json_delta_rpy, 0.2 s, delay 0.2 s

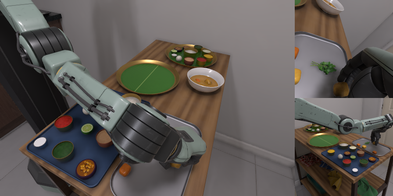R 804 60 36, 0 0 -100, 34 94 0, 33, tips 19 29 149, 31 78 150, 8 84 150, -13 49 75. Base. Camera 874 -172 456, -46 60 -65, 77 63 4

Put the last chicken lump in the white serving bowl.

{"arm": {"position": {"x": -10.5, "y": 33.2, "z": 22.2}, "rotation": {"roll": 0.0, "pitch": -0.2, "yaw": 1.9}, "grip": 0.16, "thumb": {"thumb_x": -0.7, "thumb_y": 1.4, "thumb_z": -0.5}, "middle": {"middle_x": 0.0, "middle_y": -1.5, "middle_z": -0.1}, "ring": {"ring_x": 0.0, "ring_y": 0.8, "ring_z": -1.1}}}
